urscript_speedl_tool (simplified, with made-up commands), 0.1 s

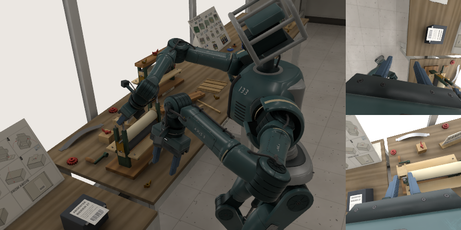R -237 730 1203, -55 77 33, 51 -1 86, 25. L -63 679 849, -24 97 0, -74 -19 64, 58. Base. Camera 986, -3 51 86, 100 5 0

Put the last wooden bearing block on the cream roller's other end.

right: speedl(in_tool([-0.034, -0.001, 0.042, 0.00, 0.00, 0.00]), a=5)
right: rq_move(254)
left: speedl(in_tool([0.000, 0.000, 0.000, 0.00, 0.00, 0.00]), a=5)
left: rq_move(121)
set_base([0.000, 0.000, 0.00])
